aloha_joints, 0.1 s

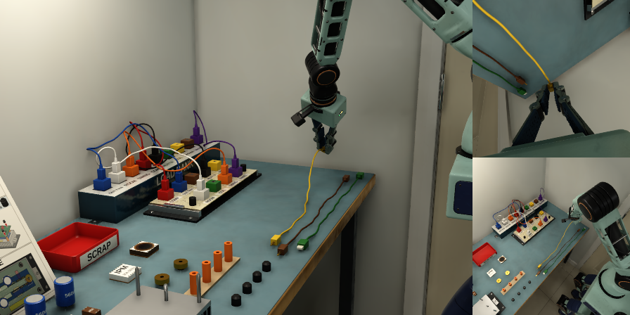R joints -15 41 -41 122 -49 10 -41, 450 -305 93, 14 -60 -79, 94 -17 29, 13. Torso joints 378. Base. Camera 20 1166 479, 41 -87 -27, -91 -42 -1
[-0.260, 0.718, -0.720, 2.121, -0.860, 0.171, -0.710, 0.09, 0.378, 0.000, 0.000, 0.000]

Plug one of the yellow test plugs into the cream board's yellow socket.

[-0.146, 0.575, -0.599, 2.099, -0.755, 0.189, -0.701, 0.00, 0.378, 0.000, 0.000, 0.000]
